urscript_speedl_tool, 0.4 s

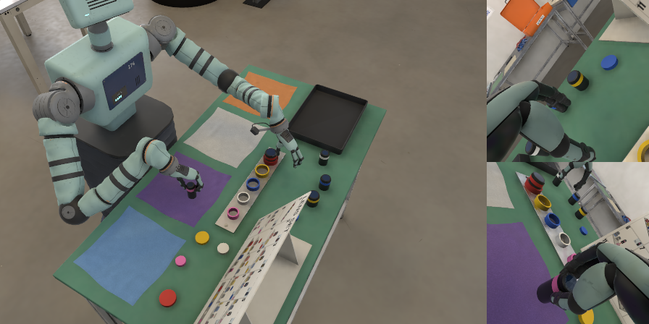R -175 1007 757, 0 100 0, 100 0 -9, 22, tips 12 22 104, 18 57 105, 3 57 105. L 149 1002 874, 0 100 1, -76 0 65, 65, tips 12 -1 105, 18 -78 106, 4 -78 105. Base. Camera 1103, 0 76 65, 100 0 0

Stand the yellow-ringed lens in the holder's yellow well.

speedl(in_tool([0.000, 0.000, 0.000, 0.00, 0.00, 0.00]), a=5) # right
rq_move(231) # right
set_thumb([0.000, 0.000, 0.000]) # right
set_index([0.000, 0.000, 0.000]) # right
set_middle([0.000, 0.000, 0.000]) # right
speedl(in_tool([-0.045, 0.016, -0.001, 0.00, 0.00, -0.07]), a=5) # left
rq_move(50) # left
set_thumb([0.000, 0.000, 0.000]) # left
set_index([0.000, 0.000, 0.000]) # left
set_middle([0.000, 0.000, 0.000]) # left
set_base([-0.005, 0.000, -0.071])
